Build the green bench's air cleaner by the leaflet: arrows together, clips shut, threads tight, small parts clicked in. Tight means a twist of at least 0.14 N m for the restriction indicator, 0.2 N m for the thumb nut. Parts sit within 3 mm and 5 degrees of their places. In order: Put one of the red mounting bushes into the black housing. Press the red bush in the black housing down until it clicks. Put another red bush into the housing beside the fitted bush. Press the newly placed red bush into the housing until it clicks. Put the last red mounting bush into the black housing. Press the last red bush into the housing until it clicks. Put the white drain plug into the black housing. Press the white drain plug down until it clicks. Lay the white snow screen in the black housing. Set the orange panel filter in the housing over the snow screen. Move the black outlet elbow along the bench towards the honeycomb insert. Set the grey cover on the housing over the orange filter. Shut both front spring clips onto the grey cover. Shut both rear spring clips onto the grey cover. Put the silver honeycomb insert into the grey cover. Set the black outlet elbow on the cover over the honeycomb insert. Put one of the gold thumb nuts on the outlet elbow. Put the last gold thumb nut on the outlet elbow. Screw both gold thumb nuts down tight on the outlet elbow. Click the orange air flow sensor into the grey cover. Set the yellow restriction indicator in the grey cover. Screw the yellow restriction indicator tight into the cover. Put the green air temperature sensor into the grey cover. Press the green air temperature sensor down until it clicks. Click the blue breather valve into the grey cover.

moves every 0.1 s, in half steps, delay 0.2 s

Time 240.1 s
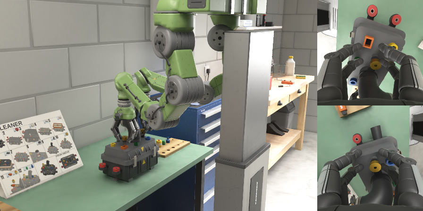C513 R478624674501600500565499424032t518476646i518524647m482530647r482477646e549574648 L460624635499600500405499532031t519524647i518476647m482477646r482532648e501582572

R552498470m500499500 L452496500r500495499
R540496508 L480496469r500499500
R538500524 L484498453r500501500
R538502524r500509498 L481498453m500508499
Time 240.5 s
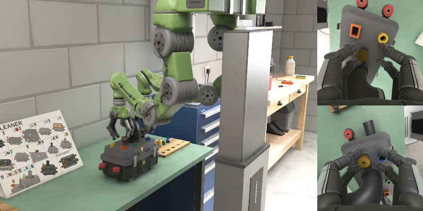C513 R481624667499600500565500424032t518476646i518524647m482523646r482473647e555575645 L453624641501600500406501533031t519524647i518476647m482472647r482522646e496581579

R503502540r500511498e487488510 L518498459m500511498r500501500e503502489
R464500554r500510497 L558500467m500511498
R454498530r500502499 L554502497m500503499
R465498490r500499500 L527502527m500499500
